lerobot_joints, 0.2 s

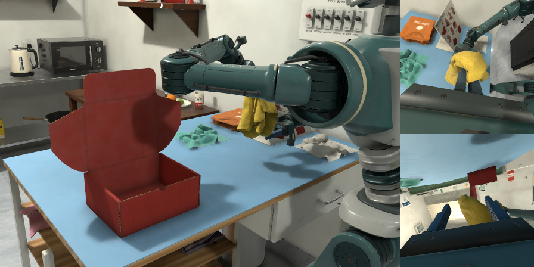R joints 66 48 -105 76 9 50 -128, 501 -131 109, 17 97 -17, -99 17 -1, 80. L joints 89 34 -83 99 112 -51 -30, 470 -32 311, 3 -76 -65, -100 -4 -1, 7. Torso joints 439. Base. Camera -373 894 570, 72 -60 -33, -63 -78 3
{"right_j1.pos": 66.3, "right_j2.pos": 48.1, "right_j3.pos": -105.0, "right_j4.pos": 75.6, "right_j5.pos": 9.4, "right_j6.pos": 50.2, "right_j7.pos": -128.4, "right_grip.pos": 73, "left_j1.pos": 89.0, "left_j2.pos": 34.3, "left_j3.pos": -83.0, "left_j4.pos": 99.0, "left_j5.pos": 112.4, "left_j6.pos": -51.4, "left_j7.pos": -30.0, "left_grip.pos": 6, "t1.pos": 438.8, "forward.pos": 0.0, "left.pos": 0.0, "turn_left.pos": 0.0}

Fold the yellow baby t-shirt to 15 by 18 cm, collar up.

{"right_j1.pos": 66.4, "right_j2.pos": 45.0, "right_j3.pos": -105.3, "right_j4.pos": 75.5, "right_j5.pos": 10.7, "right_j6.pos": 47.1, "right_j7.pos": -129.0, "right_grip.pos": 73, "left_j1.pos": 88.9, "left_j2.pos": 34.3, "left_j3.pos": -83.0, "left_j4.pos": 99.0, "left_j5.pos": 112.5, "left_j6.pos": -51.3, "left_j7.pos": -30.2, "left_grip.pos": 5, "t1.pos": 439.6, "forward.pos": -0.1, "left.pos": 0.2, "turn_left.pos": 0.0}
